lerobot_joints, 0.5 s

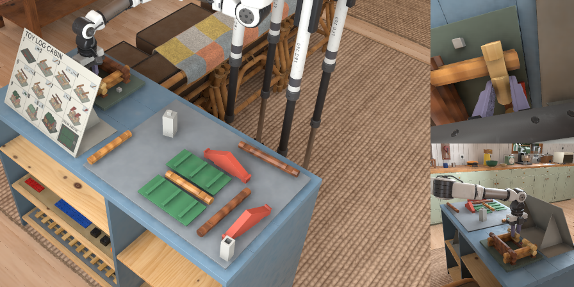R joints 77 93 -101 77 -84 80 -93, 710 -375 70, -1 2 -100, 100 5 -1, 25. Torso joints 650. Base. Camera 1653 1036 1360, -55 -46 -70, -67 74 5
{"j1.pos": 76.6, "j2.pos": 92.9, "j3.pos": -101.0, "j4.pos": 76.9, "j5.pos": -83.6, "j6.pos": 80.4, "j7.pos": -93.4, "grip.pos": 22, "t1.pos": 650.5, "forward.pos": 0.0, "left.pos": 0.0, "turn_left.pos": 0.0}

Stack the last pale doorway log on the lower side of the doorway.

{"j1.pos": 76.9, "j2.pos": 93.0, "j3.pos": -101.0, "j4.pos": 77.5, "j5.pos": -83.6, "j6.pos": 80.4, "j7.pos": -93.2, "grip.pos": 34, "t1.pos": 650.4, "forward.pos": 0.0, "left.pos": 0.0, "turn_left.pos": 0.0}
